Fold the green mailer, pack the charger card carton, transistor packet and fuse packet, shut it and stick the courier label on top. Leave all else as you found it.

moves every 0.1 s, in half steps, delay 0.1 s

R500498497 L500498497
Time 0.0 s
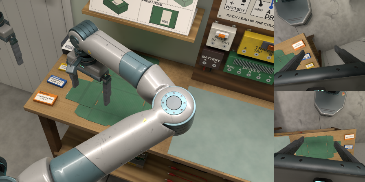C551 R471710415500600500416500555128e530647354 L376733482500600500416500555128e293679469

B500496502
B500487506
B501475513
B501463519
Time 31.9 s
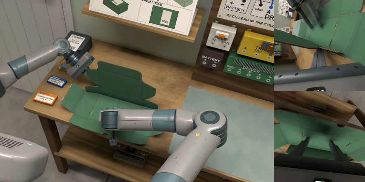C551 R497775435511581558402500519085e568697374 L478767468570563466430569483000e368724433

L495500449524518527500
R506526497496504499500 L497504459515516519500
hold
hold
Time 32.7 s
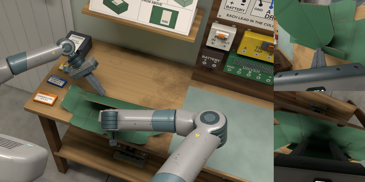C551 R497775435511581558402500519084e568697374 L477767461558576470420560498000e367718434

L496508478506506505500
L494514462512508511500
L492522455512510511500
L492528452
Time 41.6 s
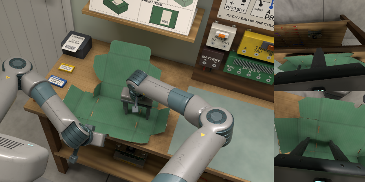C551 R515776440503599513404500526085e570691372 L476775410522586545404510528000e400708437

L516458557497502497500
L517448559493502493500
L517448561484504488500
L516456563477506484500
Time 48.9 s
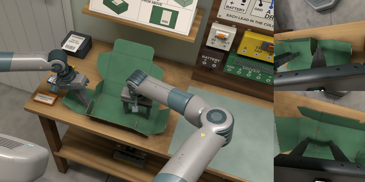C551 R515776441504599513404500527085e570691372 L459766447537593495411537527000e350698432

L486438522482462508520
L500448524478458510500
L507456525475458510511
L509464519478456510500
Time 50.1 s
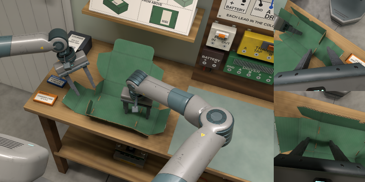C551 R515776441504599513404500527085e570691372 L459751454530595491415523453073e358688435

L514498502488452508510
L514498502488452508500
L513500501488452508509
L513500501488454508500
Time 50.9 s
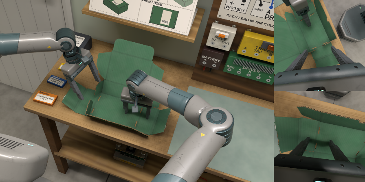C551 R515776441504599513404500527085e570691372 L464752455526596492450507414111e365685436

R511458494501498501470 L511538499489462506507
R528428493506500511500 L507538498494474503500
R546408493511500524460e565470434 L504526496497486500497
R559420494516502533470 L503516494
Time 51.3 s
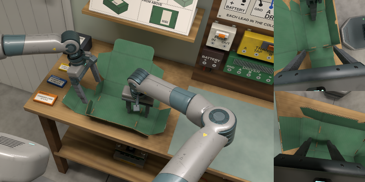C551 R517770440501599515404497526043e575688367 L465757455524597492467500406118e367688437

R566436498519502542474 L505512494500500500475
R568452499519502544500 L505514494
R571460502521502546493 L507518495499500501474
R571462505522502547500 L506526497499500501500
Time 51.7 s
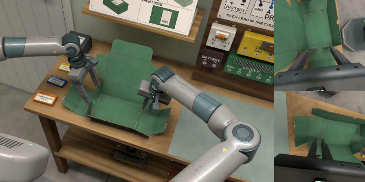C551 R527760440480595524407474526010e589690351 L466759455525597492468500405076e368688437

R573464515521502546490 L506528497499500501476
R574474543517502537500 L504536496
R575486578513500528500 L503532497500500500479
R568506607
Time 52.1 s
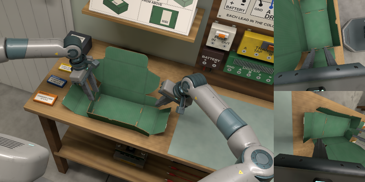C551 R539755444459585534416451522000e594697341 L467762454525597492468500405024e369690437

R553524618 L499518499
R516556598499500504500e438536590
R480584570492498506500e434542588
R450590544482494511500
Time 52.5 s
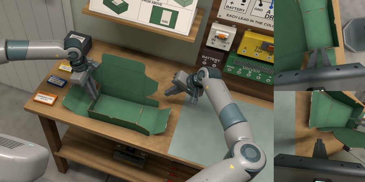C551 R546759460453582534419445521000e586703354 L467763454525596492468501405016e368691437

R435578527472490516500
R436556517468490517500
R444540511471490517500
R461522505
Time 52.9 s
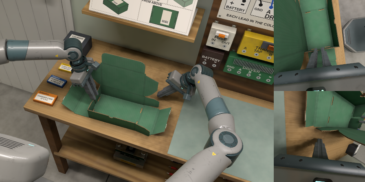C551 R537772465445581520423442525000e573709368 L467763454525596492468501405016e368691437

hold
hold
hold
hold
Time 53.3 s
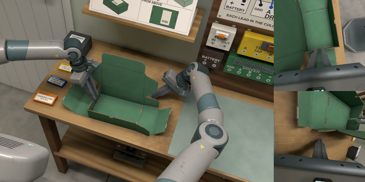C551 R534774466442580514425440527000e569710371 L467763454526596492468501405016e368691437

hold
hold
R507498471503498497500
R511496443507496493500
R507496420511498488500
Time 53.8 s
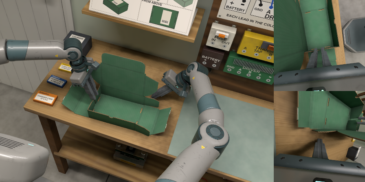C551 R534774463443581515423441526000e573710368 L467763454526596492468501405016e368691437

R496496412515502486500
R479496416516504485500
R464498424518506484500
R445496439518506484500
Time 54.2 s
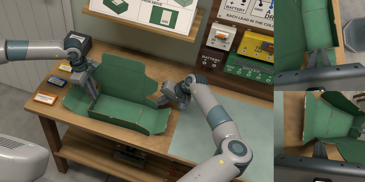C551 R533774450451584523419446522000e587708352 L467763454525596492468501405016e368691437

R428498454519506485500
R421496474519506485500
R422498491519506485500e495478512
R428496511
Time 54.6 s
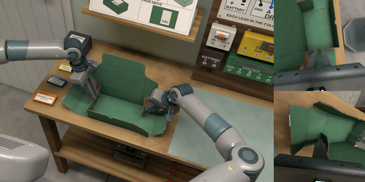C551 R522773445460585534415452521000e590704348 L467763454525596492468501405016e368691437

R433498526508502494500
R445498540
R463500544
R478500539
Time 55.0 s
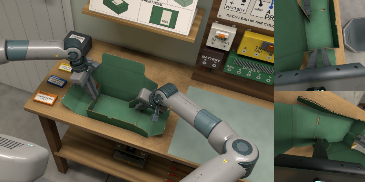C551 R513773450463585537414454520000e585703355 L467763454525596492468501405016e368691437

R489500527
R504498496
R518498465
R538498448499498501500
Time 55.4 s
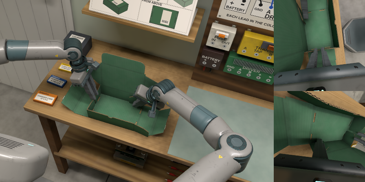C551 R513773451463585537414454520000e585703356 L467763454526596492469501405016e368691437

R558496447495498506500
R578478468489496509500
R587458481485494514500
R565440467489496509500
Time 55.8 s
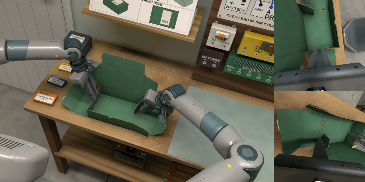C551 R524771445459585533415451520000e590703348 L467763454526596493469501405016e368691437

R532430440494498500500e531460450
R500430411501500493500e537446439
R481432396505502488500e536446433
R470446387506504487500
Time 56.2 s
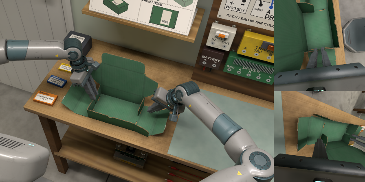C551 R527760433460586532414452521000e596696338 L467763454526596492469501405016e368691437

R464458381505504488500
R461478376504502493500
R461498376
R461532394501500496500
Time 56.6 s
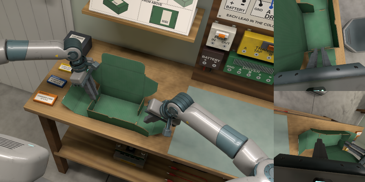C551 R521755415465587536412456521000e601692327 L467763454526596492469501405016e368691437

R463564421502502491500e506524481 Le507506501
R468594461504502487500
R480606495505502486500
R507582528500502492500
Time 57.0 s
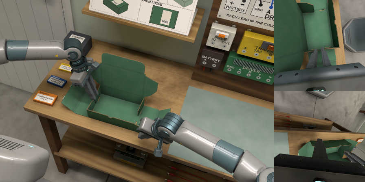C551 R517768406471588538410461521000e601698326 L467763454526596493469501405016e368691437

R534546549493500496500
R546516563487498502500
R539502567482496505500
R524498572481496507500e473482562
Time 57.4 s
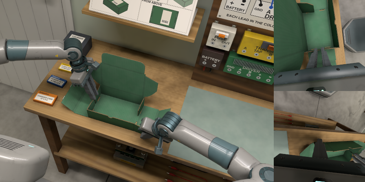C551 R522774414471590532410463522000e599699331 L467763454525596493469501405016e368691437

R508496575479496505500e464486575
R485496576479496505500
R467498572479496505500
R449500559479496505500
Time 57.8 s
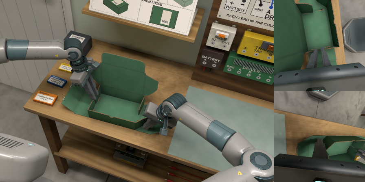C551 R522773426467592521411462525000e593698344 L468763454526596493469501405016e368689437

R441498547479496505500
R436498526
R434498510
R437498495
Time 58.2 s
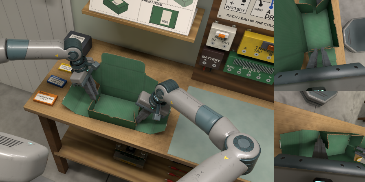C551 R513773432464593511411463527000e585698355 L468763455526596492468501405016e368689437

R444498484499500501500
R456498480e491494513
R472500483
R504500501
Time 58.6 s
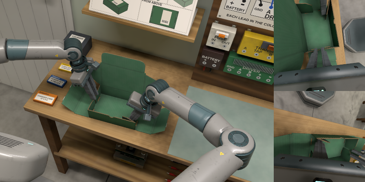C551 R505773429464593511411463527000e583698358 L468763454526596493468501405016e368690437

R535498518500500500500
R563498519503500500500
R573498509504500498500
R558500501
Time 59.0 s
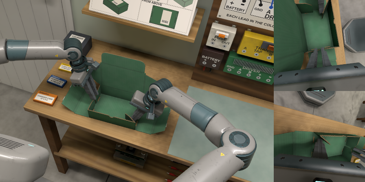C551 R512773432464593512411462526000e585698355 L468763454526596492468501405016e368690437

hold
hold
hold
hold
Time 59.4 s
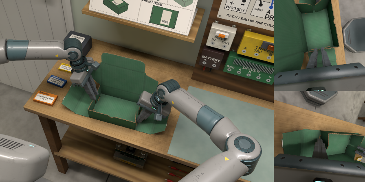C551 R516773431465593512411462526000e587698353 L468763454526596492468501405016e368690437

hold
hold
R500500500
hold
hold
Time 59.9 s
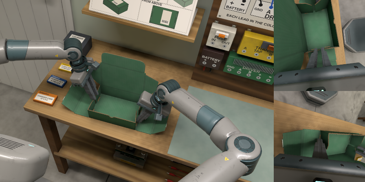C551 R517773432465593513411463526000e587698353 L468763454526596492468501405016e368690437

hold
R517478499506502503500
R537458498511504502500
R566434498516508501500
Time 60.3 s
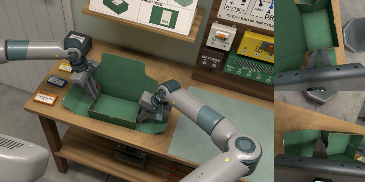C551 R519771432464592515411461526000e589697351 L468763454526596492468501405016e368690437

R589424497517508499500
R609422499517508499500e544472421
R620434495518508498500e543478417
R627462488520508499500e543494407
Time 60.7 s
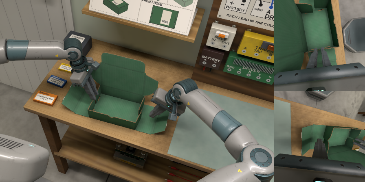C551 R534760431465590525413459526000e596693338 L467763454526596492468501405016e368690437

R625500478521510500510e542512397
R595548478519508506507
R554580484516506512506
R508576497512504514500
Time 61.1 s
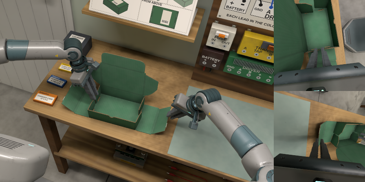C551 R551764428464586536415454525007e602697324 L467763454526596493468501405016e368690437

R478548507506502514500
R460510512507502517500
R453486514507500519511
R453474514508500524500
